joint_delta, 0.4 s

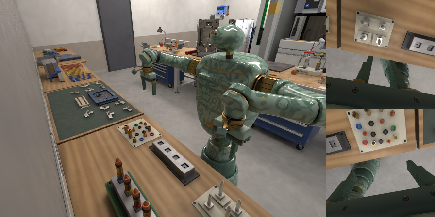R joints 113 71 -90 123 147 -125 96, 372 -320 281, 0 0 -100, 1 -100 0, 110. L joints 112 63 -95 112 142 -119 90, 423 308 268, -1 0 -100, 1 -100 0, 34. Torso joints 368. Base. Camera 865 565 700, -49 -73 -48, -82 57 -2

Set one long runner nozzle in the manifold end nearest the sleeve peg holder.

R500512521518510489515500 L509511510519505492513500 T468
